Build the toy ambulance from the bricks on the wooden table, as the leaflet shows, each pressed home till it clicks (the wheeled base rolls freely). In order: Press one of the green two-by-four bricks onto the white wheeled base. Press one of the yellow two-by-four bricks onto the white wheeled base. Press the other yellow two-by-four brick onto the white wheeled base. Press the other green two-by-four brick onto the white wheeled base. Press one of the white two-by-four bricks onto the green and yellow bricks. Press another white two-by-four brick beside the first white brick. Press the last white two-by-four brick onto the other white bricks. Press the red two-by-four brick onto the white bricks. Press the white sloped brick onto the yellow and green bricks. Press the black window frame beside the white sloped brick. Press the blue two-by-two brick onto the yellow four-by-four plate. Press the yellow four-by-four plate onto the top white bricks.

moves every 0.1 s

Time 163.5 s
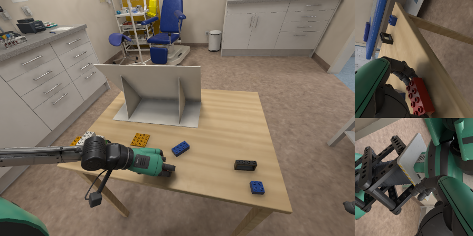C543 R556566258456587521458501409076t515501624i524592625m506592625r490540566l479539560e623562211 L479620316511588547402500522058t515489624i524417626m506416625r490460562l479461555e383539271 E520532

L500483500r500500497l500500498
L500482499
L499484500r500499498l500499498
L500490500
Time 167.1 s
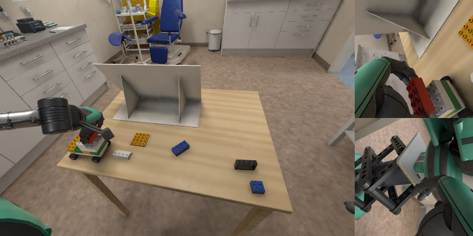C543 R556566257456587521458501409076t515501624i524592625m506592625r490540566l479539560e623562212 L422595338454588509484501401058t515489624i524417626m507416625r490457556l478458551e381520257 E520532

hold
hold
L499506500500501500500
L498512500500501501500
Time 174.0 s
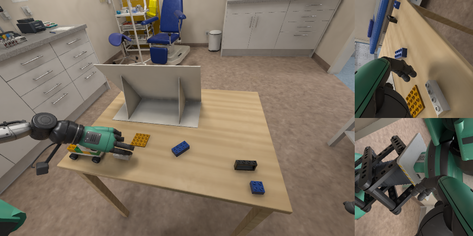C543 R556566258456587521458501409076t515501624i524592625m506592625r490540566l479539560e623562211 L442612332512588547403501523080t515501624i524406625m507406625r490460566l479461559e378531253 E520532

L500503499500501501500
hold
hold
L498506500500499500500
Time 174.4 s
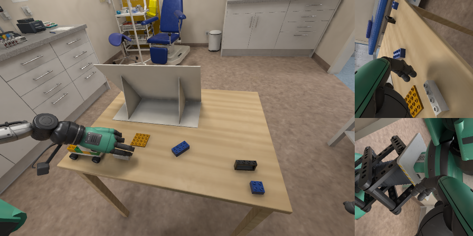C543 R556566258456587521458501409076t515501624i524592625m506592625r490540566l479539560e623562211 L442613332511588547403500524080t515501624i524406625m507406625r490460566l479461559e378531254 E520532

L498513500
L499516500501499500500
L499515500t500496500i500503500m500503500
L500512500t500493500i500505500m500505500
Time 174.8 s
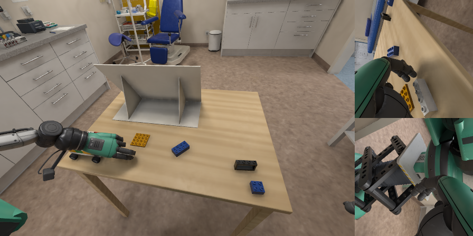C543 R556566258456587521458501409076t515501624i524592625m506592625r490540566l479539560e623562211 L441619332511587548403500523077t515499624i524407625m507407625r490460566l479461559e378532256 E520532

L500508500m500505500
L500504500t500494500i500505500m500505500
Lt500494500i500505500m500505500
Lt500494500i500505500m500505500
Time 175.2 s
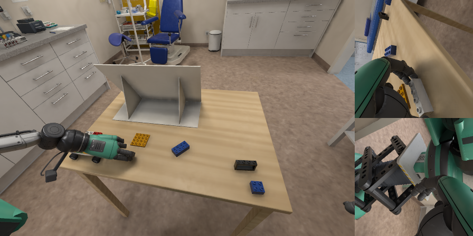C543 R556566258456587521458501409076t515501624i524592625m506592625r490540566l479539560e623562211 L441621332511587548403500523063t515491624i524414625m506414625r490460566l479461559e378533257 E520532

Lt500495500i500505500m500505500
Lt500499500i500501500m500501500
Lt500488500i500505500m500505500r500500499l500500499
Lt501476497i499510499m500509498r500500497l501500497
Lt502469495i499514499m499514498
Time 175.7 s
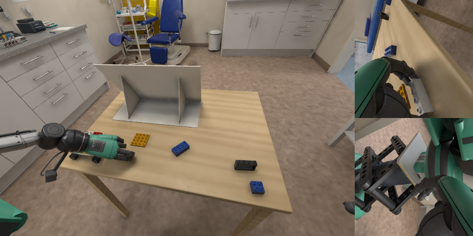C543 R556566258456587521458501409076t515501624i524592625m506592625r490540566l479539560e623562211 L441621332511587548403500523059t515489624i524415625m506415625r490460564l479461558e378533257 E520532

L500499499m499514497r500500497
L500497499t502470494i499516498m500516497r500500497l501500498
L500493500l500500498
L500488500i498517498m501512498r500500497l500500498
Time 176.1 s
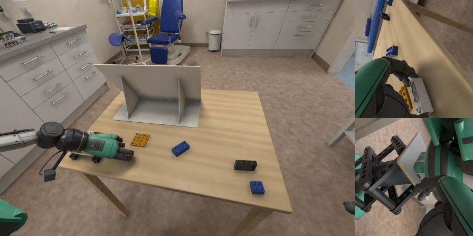C543 R556566258456587521458501409076t515501624i524592625m506592625r490540566l479539560e623562211 L441619332511587548403500523056t514488624i525415625m506418625r490460561l479461555e378533256 E520532

L500484500t503471494r500500497l500500498
L499482500
L500483500r500499498l500499498
L500490500
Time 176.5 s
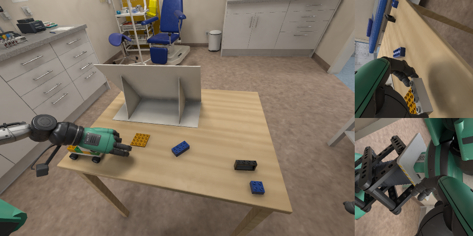C543 R556566258456587521458501409076t515501624i524592625m506592625r490540566l479539560e623562211 L441612332511587548403500522056t514487624i525415625m506417625r491460558l479460553e378531253 E520532

hold
Lt504471494i497517498r499499498l500499499
hold
L500498500500499500500
L499487500500495499500r500498499l500499499
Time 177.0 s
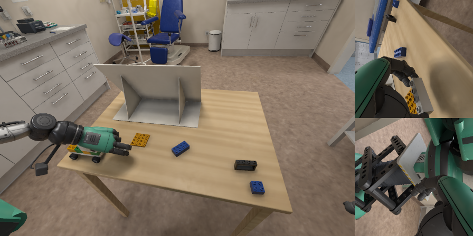C543 R556566258456587521458501409076t515501624i524592625m506592625r490540566l479539560e623562211 L441612332511587548402500522056t515487624i525415625m506418625r490459556l478459551e378530253 E520532

L498473500500491499500
L497460500500487500500
L497452500500484500500
L496447500500482500500
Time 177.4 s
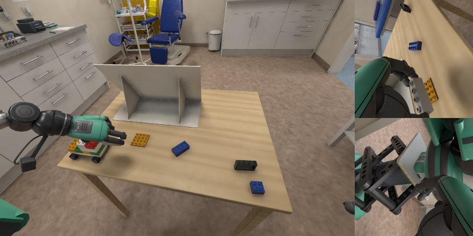C543 R556566258456587521458501409076t515501624i524592625m506592625r490540566l479539560e623562211 L440596332502587549400500504056t515487624i525415625m506418625r490457556l478458551e378523244 E520532

L496445500500481499500
L495445501501481499500
L494445501501481499500
L489447502500481500500e514473478
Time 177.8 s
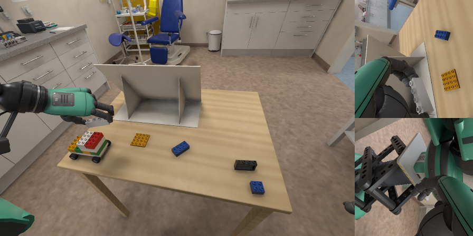C543 R556566258456587521458501409076t515501624i524592625m506592625r490540566l479539560e623562211 L437573333489587549403501477056t515487624i525415625m506418625r490457556l478458551e382512233 E520532

L482450504500481500500e515474479
L471457506501481499500e511486481
L462466508501481499500i496518498e502503485
L453476510501481500500e495514491
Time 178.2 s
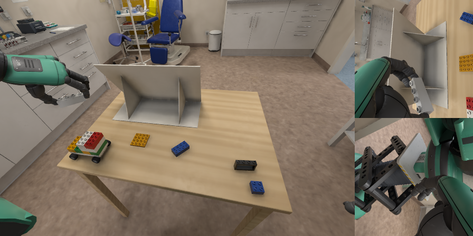C543 R556566258456587521458501409076t515501624i524592625m506592625r490540566l479539560e623562212 L425554335477586545413502451056t515487624i525415625m506418625r490457556l478458551e386507225 E520532

L450485513500481500500e496511497
L453499516500481500500e501497502
L461516518500481501500e504487508
L473533513501480501500e503488510
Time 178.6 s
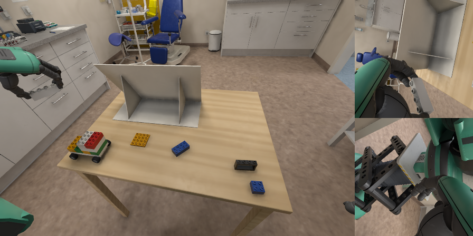C543 R556566258456587521458501409076t515501624i524592625m506592625r490540566l479539560e623562211 L406553341466586537430503428056t516487624i524415625m505418625r490457556l478458551e386507226 E520532

L485548506501480501500e500495511
L493556501501481501500e498499516
L497558499501482501500e492508520
L498556500501482501500e488517524
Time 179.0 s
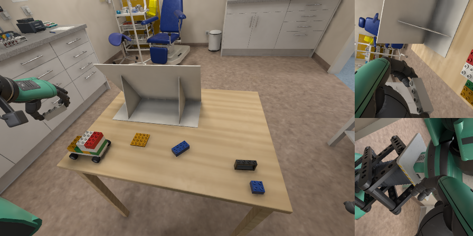C543 R556566257456587521458501409076t515501624i524592625m506592625r490540566l479539560e623562211 L400574342456586526454503412056t516487624i524415625m505418625r490457556l478458551e384507232 E520532

L499553500501483501500t501471494m502512497
L500549500501484501500
L500542501501486501500
L500535501500489501500
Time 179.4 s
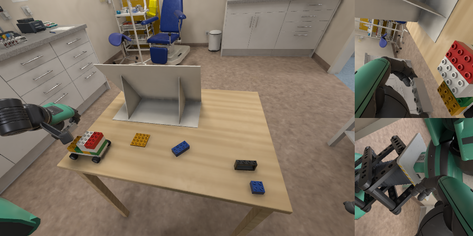C543 R556566258456587521458501409076t515501624i524592625m506592625r490540566l479539560e623562211 L399595342450585517476505403056t515487624i523415625m507418625r490457556l478458551e380518243 E520532

L500528500500491500500
L500521499500494500500
L500515499
hold
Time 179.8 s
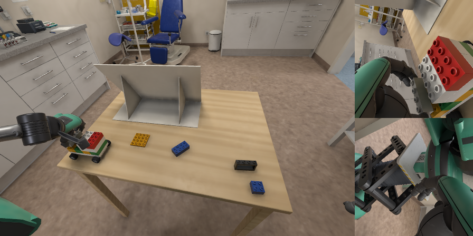C543 R556566258456587521458501409076t515501624i524592625m506592625r490540566l479539560e623562211 L399604342449585512485505401056t514487624i523415625m507418625r490457556l478458551e379522249 E520532

L500502500
hold
hold
L500501499502500500500
L499502499503500500500
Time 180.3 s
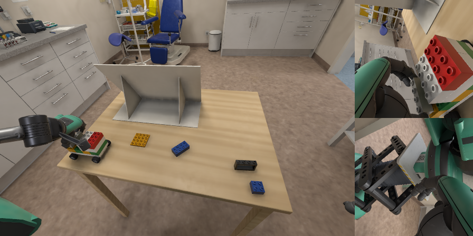C543 R556566258456587521458501409076t515501624i524592625m506592625r490540566l479539560e623562211 L399605342449585513485506401056t514487624i523415625m507418625r490457556l478458551e379523249 E520532

L499502499
hold
hold
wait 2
L500501500
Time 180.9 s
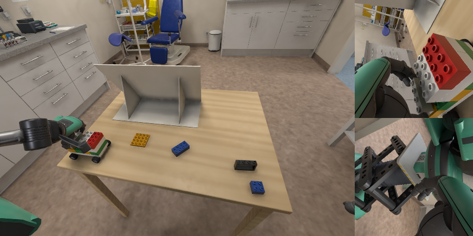C543 R556566258456587521458501409076t515501624i524592625m506592625r490540566l479539560e623562211 L399606342449585514484507401056t514487624i523415625m507418625r490457556l478458551e379523249 E520532

L500502500
L500503500
L500503500
L500503500t504471494m500512498
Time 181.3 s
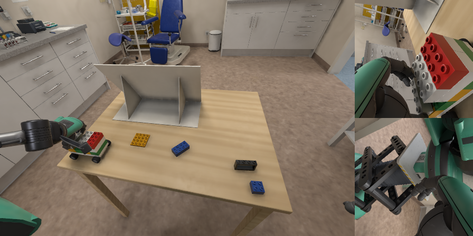C543 R556566258456587521458501409076t515501624i524592625m506592625r490540566l479539560e623562212 L399607342449585514485507401056t514487624i523415625m507418625r490457556l478458551e379523250 E520532

hold
L500503500
hold
hold
L500506500t505469493i499519498m500513497
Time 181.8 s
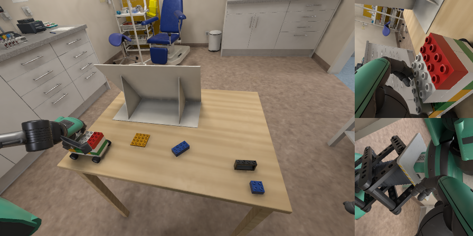C543 R556566258456587521458501409076t515501624i524592625m506592625r490540566l479539560e623562212 L399607342449585514484507401056t514487624i523415625m506418625r490457556l478458551e379523250 E520532

L500509499
L501512499
L501514499
L501515499t504468493i500517498m500514497
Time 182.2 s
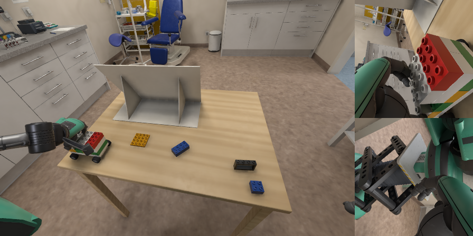C543 R556566258456587521458501409076t515501624i524592625m506592625r490540566l479539560e623563212 L399608342448584515485508402056t512487624i523415625m505418624r490457556l478458551e378524252 E520532

L500517499
hold
L499515499
hold
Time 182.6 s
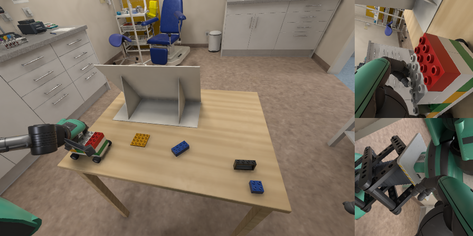C543 R556566258456587521458501409076t515501624i524592625m506592625r490540566l479539560e623563212 L399609343448584516485509402056t510487624i523416625m504417624r490457556l478458551e378525253 E520532

hold
hold
hold
hold
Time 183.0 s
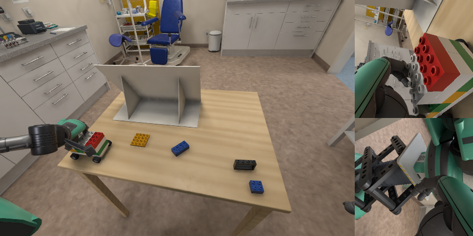C543 R556566258456587521458501409076t515501624i524592625m506592625r490540566l479539560e623563212 L399609342448584516485510402056t510487624i523416625m504417624r490457556l478458551e378525253 E520532

L498509500
L498505500t505476496i500513499m501511499
L498503500t501492500i500504500m500504500
L499502499t499500500i499500500m499500500
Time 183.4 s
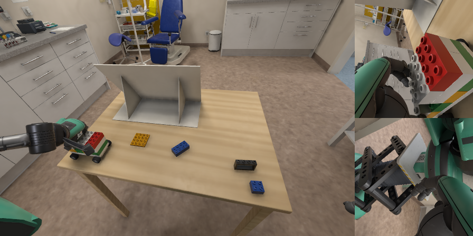C543 R556566258456587521458501409076t515501624i524592625m506592625r490540566l479539560e623562212 L399608342449585515485508401057t511488624i524415625m504418624r490457556l478458551e378524251 E520532

L500501499t499501500i499499500m500498500
L500501500499500500500t499501500i500498500m500497500
Lt499502500i500498500m500497500
Lt500507499i500495500m501493500r500501501l500501501
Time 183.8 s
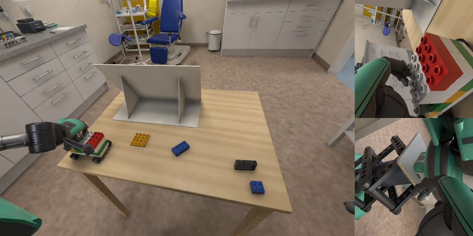C543 R556566257456587521458501409076t515501624i524592625m506592625r490540566l479539560e623562212 L400608342449585514485507401061t510490624i523413625m503415624r490457556l478458551e379524251 E520532

Lt503511500i500493500m502489501r500501502
Lt504508500i501495500m502492501r500502506l501502505
Lt504503501i501499500m502498501r500501504l501501503
L500498499t502502500i500499500m501500500r500503504l501501506
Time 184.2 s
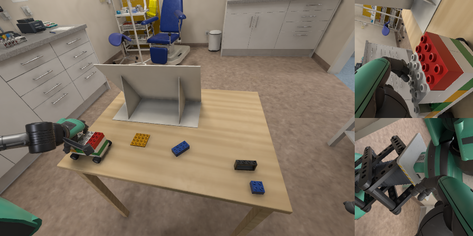C543 R556566258456587521458501409076t515501624i524592625m506592625r490540566l479539560e623562212 L400609342449585514485507401078t514499624i524407625m505406625r490459560l478460554e379524251 E520532

L502487500i500499500r500501505
L506475501500501500500t501501500l500501504
L517468502500506500500l500500502
L529467503500511501500
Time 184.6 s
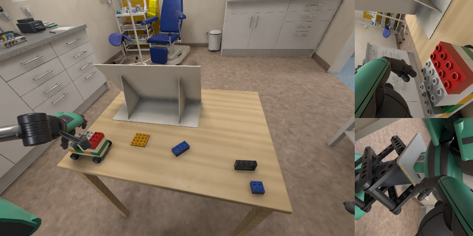C543 R556566258456587521458501409076t515501624i524592625m506592625r490540566l479539560e623562212 L403600342449585516481507402079t515500624i524406625m506406625r490460565l478461559e379521248 E520532

L541475504499514501500r500500501
L549486506499515501500e499511514
L553494507499515500500e499518522
L553498507500514500500
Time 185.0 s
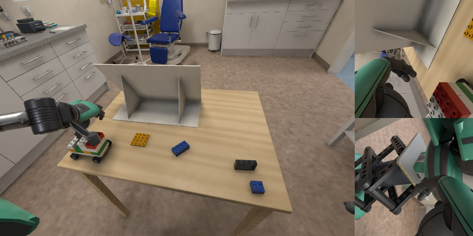C543 R556566257456587521458501409076t515501624i524592625m506592625r490540566l479539560e623562211 L423592345453584525461506408079t515500624i524406625m506406625r490460566l478460559e379524253 E520532

L553500506500514501500
L554500505500515501500
L554500504500515500500
L553500502500514500500
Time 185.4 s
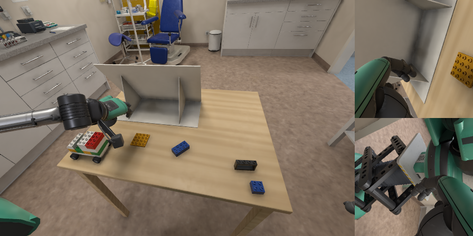C543 R556566257456587521458501409076t515501624i524592625m506592625r490540566l479539560e623562211 L446592347458584535442505418079t515500624i524406625m506406625r490460566l478460559e381534267 E520532

L553500500500514501500
L554500498500515501500
L554500495500515500500
L553499493500515500500
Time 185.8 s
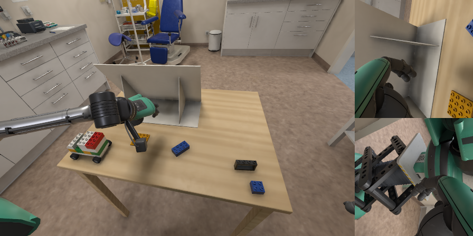C543 R556566257456587521458501409076t515501624i524592625m506592625r490540566l479539560e623562211 L466592347464583542428504430079t515500624i524406625m506406625r490460566l478460559e388546281 E520532

L553499491500514501500e525520530
L553500490500514501500e528519529
L552500489500515500500
L552502487500515500500
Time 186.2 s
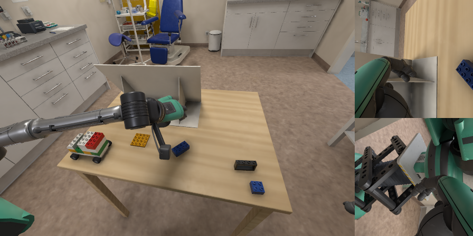C543 R556566258456587521458501409076t515501624i524592625m506592625r490540566l479539560e623562211 L492593343474583549414503450079t515500624i524406625m506406625r490460566l478460559e400556293 E520532

L551503485500514501500
L550504483500514501500
L549505481501515500500
L548507479501515500500e533512514
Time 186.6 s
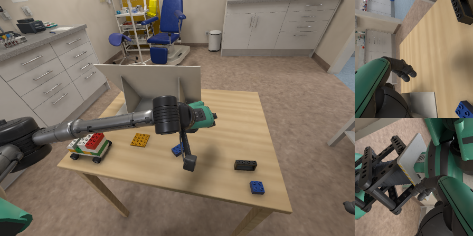C543 R556566258456587521458501409076t515501624i524592625m506592625r490540566l479539560e623562211 L514594336484583554405501469079t515500624i524406625m506406625r490460566l478460559e415563301 E520532

L547509476500515500500e533510513
L546510475500515500500
L544512475500514500500
L541512476501513500500
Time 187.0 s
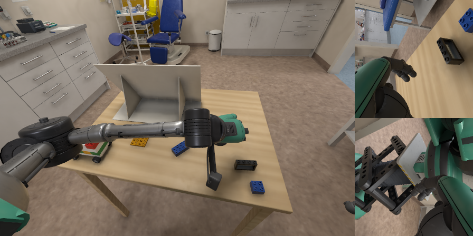C543 R556566257456588521458501409076t515501624i524592625m506592625r490540566l479539560e623562211 L532598327493582556401501487079t515500624i524406625m506406625r490460566l478460559e430568306 E520532

L535514478501512500500
L529515480500511500500
L522515484500509500500
L516514488500507500500
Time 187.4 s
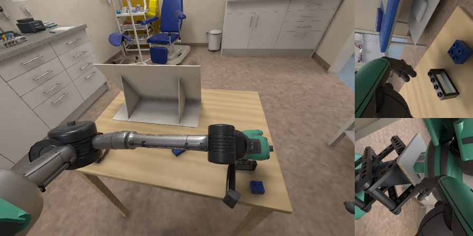C543 R556566257456587521458501409076t515501624i524592625m506592625r490540566l479539560e623562212 L547604319502582557400500504079t515500624i524406625m506406625r490460566l478460559e440572306 E520532

L510513492
L505509495500502499500
L502505497
hold
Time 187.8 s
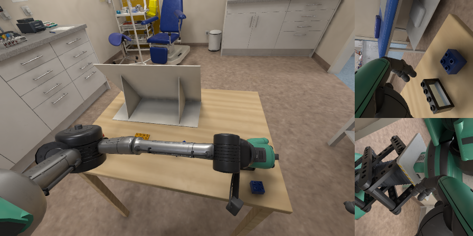C543 R556566257456587521458501409076t515501624i524592625m506592625r490540566l479539560e623562211 L551609315506582557400500510079t515500624i524406625m506406625r490460566l478460559e442574305 E520532

hold
hold
L500506500e501499500
L501514500
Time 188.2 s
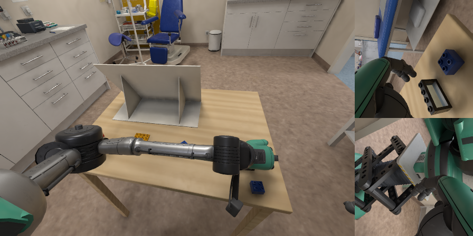C543 R556566257456587521458501409076t515501624i524592625m506592625r490540566l479539560e623562212 L551611315506582557400500510079t515500624i524406625m506406625r490460566l478460559e442574305 E520532

L501517501500499501500
L500516500t500496500i500504500m500503500
L500512500t500494500i500506500m500505500
L500509500t500494500i500506500m500505500
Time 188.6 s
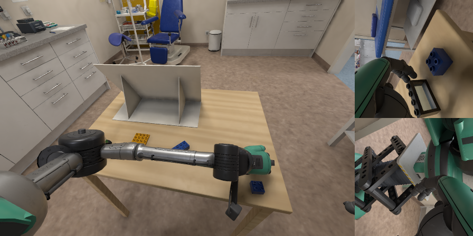C543 R556566257456587521458501409076t515501624i524592625m506592625r490540566l479539560e623562211 L551617316505582557400499509071t515496624i524410625m506409625r490460566l478460559e442576304 E520532

L500504500t500494500i500506500m500505500
Lt500494500i500506500m500505500
Lt500495500i500506500m500505500
Lt500495500i500506500m500505500
